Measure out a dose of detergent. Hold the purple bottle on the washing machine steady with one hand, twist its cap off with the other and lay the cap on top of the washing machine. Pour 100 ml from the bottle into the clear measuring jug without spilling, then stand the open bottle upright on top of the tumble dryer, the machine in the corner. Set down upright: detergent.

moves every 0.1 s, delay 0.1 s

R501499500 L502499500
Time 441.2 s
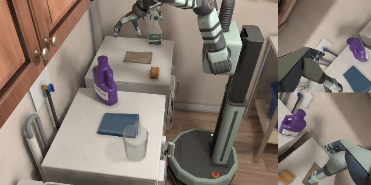C540 R518661606501600500401501514080t513490603i518589604m503590605r489590602e588613650 L486639520500600500599500486080t513510603i518411604m503411605r489410602e568612532

Lt506497501i500497499m500499500
Lt531478501i501492497m500492499r500497499
R502500500 Lt549452489i503479488m500481496r499489496
Lt543430472i504473481m500470487r497477487
Lt510424460i504477481m500471483r496474483
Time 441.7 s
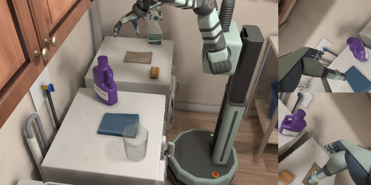C540 R518661606501600500401501514080t513490603i518589604m503590605r489590602e588613650 L487639520500600500599500486077t542492604i519403601m503402604r489406601e568612532

Lt489445468i502486486m500484489
Li501496496m500491492
Lt489489494i500502501r499497497
Lt495498500i499517510m501507505r500503502
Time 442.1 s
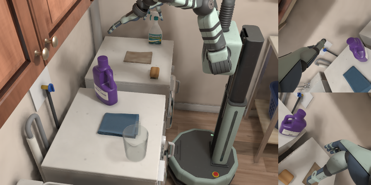C540 R518661606501600500401501514080t513490603i518589604m503590605r489590602e588613650 L487639520500600500599500486027t554418565i522381584m503375589r485381585e568612532

Lt501502502i498536510m501530513r502519511
Lt504504503i498543502m501548509r503539511
Li498533495m500543499r503543504
Lt503503502m500527494r502533496
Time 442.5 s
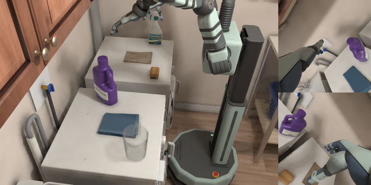C540 R518661606501600500401501514080t513490603i518589604m503590605r489590602e588613650 L487639520500600500599500486000t551417565i520416595m504402600r487400595e568612532

Li500506497
Lm500504498r500506497
Lr500503497
L500503500502499501500r500502498
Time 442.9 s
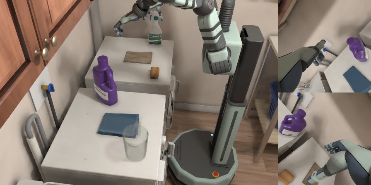C540 R518661606501600500401501514080t513490603i518589604m503590605r489590602e588613650 L487639520500600500599500486000t554420567i519432589m504429594r489432591e568612532

L499508501505498501500
L498519501510496502500
L496530502516494504500
L494539502521492506500
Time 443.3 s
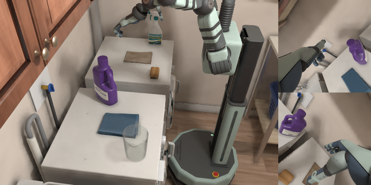C540 R518661606501600500401501514080t513490603i518589604m503590605r489590602e588613650 L486643520498600508599503489000t554420567i520433589m504429594r489434589e568612534

L492543502524491506500
L492546503526490506500
L492548503526490506500
L492548503526490506500
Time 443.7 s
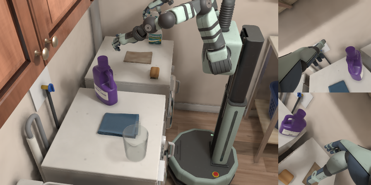C540 R518661606501600500401501514080t513490603i518589604m503590605r489590602e588613650 L481660523487591540599512504000t554420567i520433589m504429594r489434589e566613536

L492548503526490506500
L493547504526490506500
L493548505526490507500e469518463
L492548506526490507500e464527456
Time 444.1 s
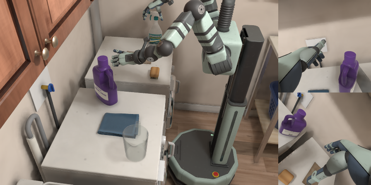C540 R518661606501600500401501514080t513490603i518589604m503590605r489590602e588613650 L477680525473568568596515524000t554420567i520433589m504429594r489434589e557617527

L491549506525490506500e460538455
L490549508525491506500e460549450
L490548511524491506500e466560443
L489544514522492505500e474567447
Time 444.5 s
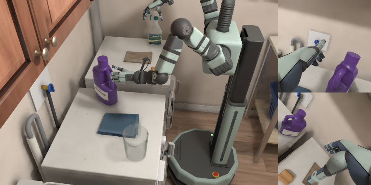C540 R518661606501600500401501514080t513490603i518589604m503590605r489590602e588613650 L472700528458537583590511541000t554420567i520433589m504429594r489434589e541632508

L489540517518493505500e479569462
L489535519515494504500e483566478
L490531520513495503500e488560487
L492523517510496502500e492546496
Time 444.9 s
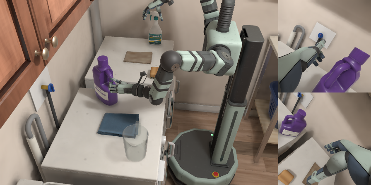C540 R518661605501600500401501514080t513490603i518589604m503590605r489590602e588613650 L466717535447510584585504553000t554420567i520433589m504429594r489434589e532660491

L495515512506497502500e494531503
L498507507503499501500
hold
hold
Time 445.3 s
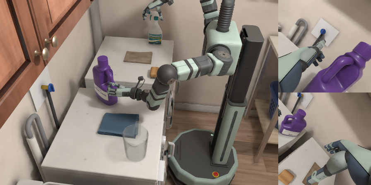C540 R518661606501600500401501514080t513490603i518589604m503590605r489590602e588613650 L463724539443500582582500557000t554420567i520433589m504429594r489434589e530674490

hold
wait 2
L502498502
hold
hold
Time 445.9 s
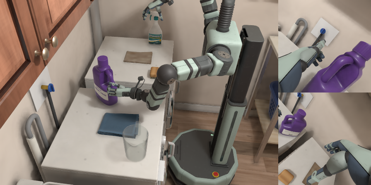C540 R518661606501600500401501514080t513490603i518589604m503590605r489590602e588613650 L463724540444500583583500556000t554420567i520433589m504429594r489434589e530673490

hold
L499499504
L497499508500499500500
L494499514
L491498519500498500500
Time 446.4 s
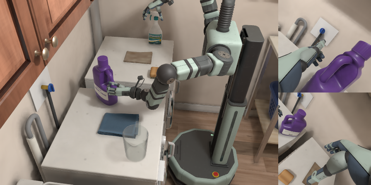C540 R518661605501600500401501514080t513490603i518589604m503590605r489590602e588613650 L462724541443500582582500557000t554420567i520433589m504429594r489434589e529673492

L491498521
L492498520
L496499518
L499499515
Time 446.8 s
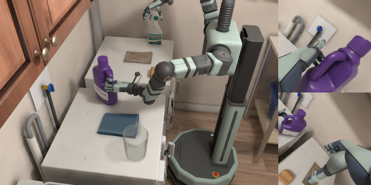C540 R518661606501600500401501514080t513490603i518589604m503590605r489590602e588613650 L458723549442500581581500558000t554420567i520433589m504429594r489434589e527673497

L501499511
L501499506
L501499503
hold
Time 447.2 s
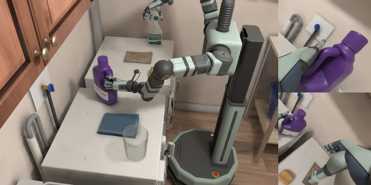C540 R518661606501600500401501514080t513490603i518589604m503590605r489590602e588613650 L457723554442500581581500558000t554420567i520433589m504429594r489434589e526674499

hold
Li500504498m500505498r500504498
Li499511494m500512493r501511494
Li499510494m500512493r501511493
Li499509493m500511493r501510493
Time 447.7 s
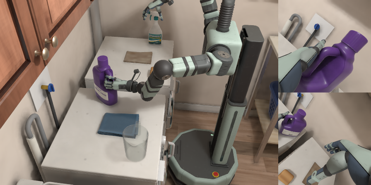C540 R518661606501600500401501514080t513490603i518589604m503590605r489590602e588613650 L457723554442500581581500558000t554420567i519437586m504434591r489438587e526674499

Li500498501m500509492r500498501
Lm500508491
L504499500500499500500m500507491
Li500503498m500502498r500503498
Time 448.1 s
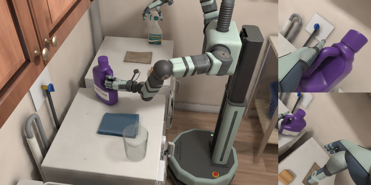C540 R518661606501600500401501514080t513490603i518589604m503590605r489590602e588613650 L457723554442500581581500558000t554420567i519441584m504446582r490442584e526674499

Lm500503497
Li500506496m500503496r500505496
Li500506495m500504495r500506496
Li500507494m500505493r500506495
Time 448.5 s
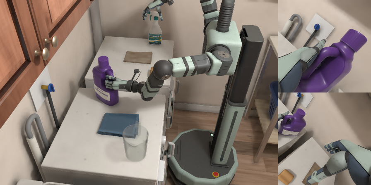C540 R518661606501600500401501514080t513490603i518589604m503590605r489590602e588613650 L457723554441500581581500559000t555420567i519444582m504449580r490445582e526674500

Li500506494r500506494
Lt499500500i500505494m500504494r500505495
Li500504495m499504494r500504495
Li500504495m500504494r500504495
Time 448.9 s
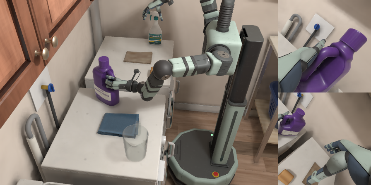C540 R518661606501600500401501514080t513490603i518589604m503590605r489590602e588613650 L457723554441500581581500559000t555420567i519451576m505453576r490452576e526674500

L502500500499500500500i500504495m500503494r500504495
Li500504495m500503494r500503495
Li500504494m500503494r500503495
hold
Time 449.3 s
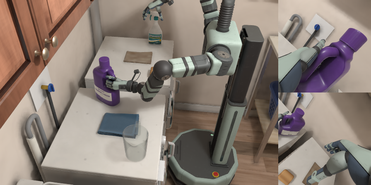C540 R518661605501600500401501514080t513490603i518589604m503590605r489590602e588613650 L457723554441499581581500559000t555420566i518454573m504455573r490455573e526674500

Li500499501m500499502r500500501
L501500502i500490510m500487514r500490510
Li501479515m500476519r499481515
Li501480512m500479515r499481513
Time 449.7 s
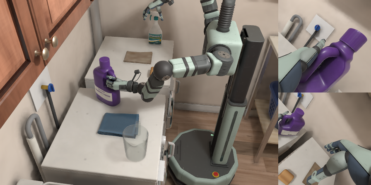C540 R518661605501600500401501514080t513490603i518589604m503590605r489590602e588613650 L458723554441499581581500559000t555420566i518453576m504454577r490454576e526675500

Li501486506m500486507r498486507
Lm500488504r499494502
Lm500489503
L501498503m500489503
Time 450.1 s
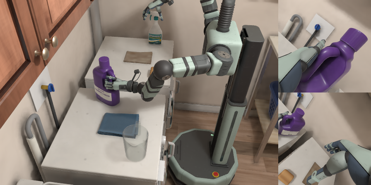C540 R518661605501600500401501514080t513490603i518589604m503590605r489590602e588613650 L458724554441500581581500559000t554420567i519433588m504434591r489434589e526674499

L502497502501502500500
L505496502502503501500m500495502
L507495502503505501500m500497502
L510495502503507501500m500499501
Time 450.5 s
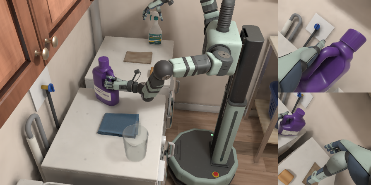C540 R518661606501600500401501514080t513490603i518589604m503590605r489590602e588613650 L459723554443499582582499557000t554420567i520432588m504425594r489434589e526674499

L510495502504508500500m500502501
L510496502503507500500m500504500
L510496502503507500500m500505499
L510497502503507501500
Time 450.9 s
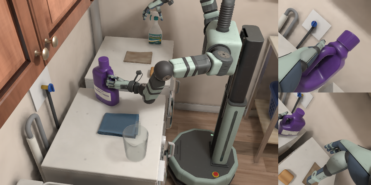C540 R518661606501600500401501514080t513490603i518589604m503590605r489590602e588613650 L462722555451495587587497549000t554420567i520432588m504425595r489434589e527674498

L508498501502505500500m500503499
L506499501501503500500e501501495
Le501502496
hold
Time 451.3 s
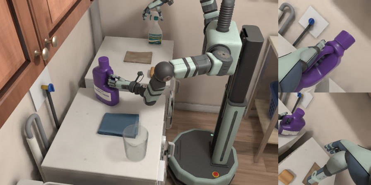C540 R518661606501600500401501514080t513490603i518589604m503590605r489590602e588613650 L465721555458493590591496542000t554420567i520432588m504429594r489433589e527674496

Li500501500r500501500
L502499501500500500500r500502500
hold
hold
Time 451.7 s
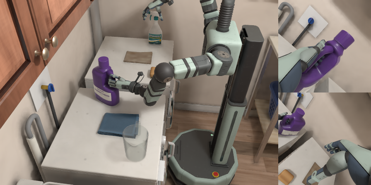C540 R518661606501600500401501514080t513490603i518589604m503590605r489590602e588613650 L465721555459492591591496541000t554420567i520432588m504430594r489433589e527674496

hold
hold
hold
hold
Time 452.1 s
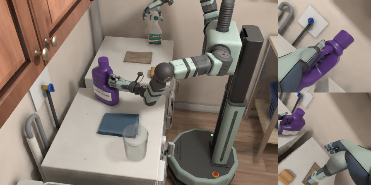C540 R518661606501600500401501514080t513490603i518589604m503590605r489590602e588613650 L465721555459492591591496541000t554420567i520432588m504430594r489434589e527674496

hold
hold
Lr501502500
Li499501500
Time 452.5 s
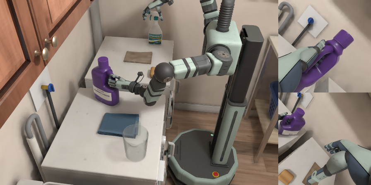C540 R518661606501600500401501514080t513490603i518589604m503590605r489590602e588613650 L465721556459492591591496541000t554420567i520432588m504430594r489434589e527674496

hold
hold
hold
Lr500501500
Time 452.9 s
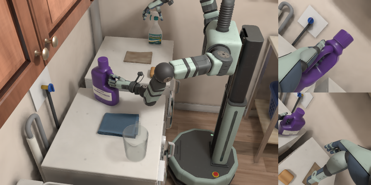C540 R518661606501600500401501514080t513490603i518589604m503590605r489590602e588613650 L465721556459492591591496541000t554420567i519432588m504430594r489434589e527674496

Li500501499
hold
Li501501499r499501500
hold
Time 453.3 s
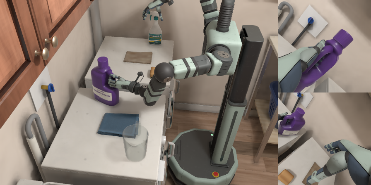C540 R518661606501600500401501514080t513490603i518589604m503590605r489590602e588613650 L465721556459492591591496541000t554420567i519432588m504430594r489434589e527674496

hold
hold
Lm500503499
Lm500511494r501500500
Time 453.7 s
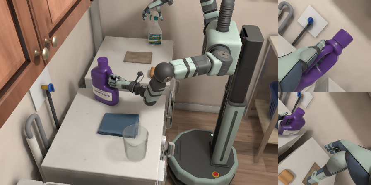C540 R518661606501600500401501514080t513490603i518589604m503590605r489590602e588613650 L465721556459492591591496541000t554420567i520432588m504430594r488434589e527674496

Lm500512493
Lm500511493
Li500502498m500507494r500503498
Li499506496m500503498r500506495
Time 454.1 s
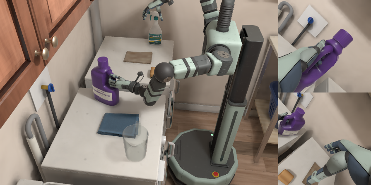C540 R518661606501600500401501514080t513490603i518589604m503590605r489590602e588613650 L465721556459492591591496541000t554420567i520433588m504442587r489434589e527674496

Lt498499500i499507496m500504497r500507495
Lt497498499i500508496m500505495r500507496
Lt496498499i500508495m500506494r500507496
Lt496498499i500509494m500506493r500508495
